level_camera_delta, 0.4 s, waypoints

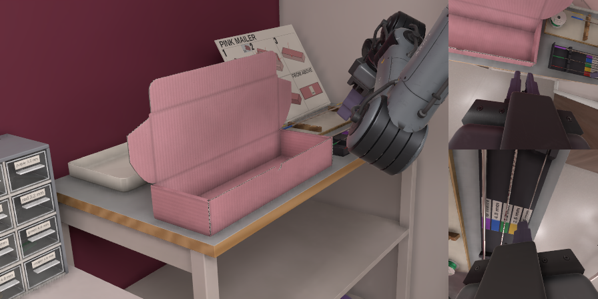R 390 438 1482, 0 100 0, 96 0 -27, 0. L 254 315 1206, -44 83 36, 63 0 78, 14. Base. Camera 464, -2 31 95, 100 5 0

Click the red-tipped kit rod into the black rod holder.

R500485501500501500502 L500500500 B500500500
